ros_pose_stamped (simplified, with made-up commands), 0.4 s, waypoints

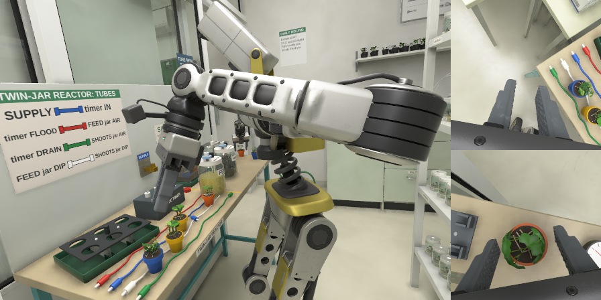R -12 -842 55, -3 -47 -88, -100 7 0, 66. L 348 371 246, 41 11 -91, 27 -96 0, 25. Base. Camera 268 776 408, -10 -97 -21, -99 13 -10
right_pose: {position: {x: -0.0116, y: -0.8418, z: 0.0552}, orientation: {x: 0.662, y: -0.709, z: 0.164, w: 0.177}}
right_gripper: {position: 0.0665}
left_pose: {position: {x: 0.3480, y: 0.3712, z: 0.2460}, orientation: {x: -0.967, y: -0.132, z: -0.214, w: 0.030}}
left_gripper: {position: 0.0255}
base: {forward: 0.0000, left: 0.0000, turn_left: 0.000}

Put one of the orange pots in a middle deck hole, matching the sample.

right_pose: {position: {x: -0.0109, y: -0.8413, z: 0.0496}, orientation: {x: 0.668, y: -0.704, z: 0.166, w: 0.176}}
left_pose: {position: {x: 0.3472, y: 0.3720, z: 0.2456}, orientation: {x: -0.968, y: -0.127, z: -0.214, w: 0.027}}
base: {forward: -0.0001, left: 0.0001, turn_left: 0.000}
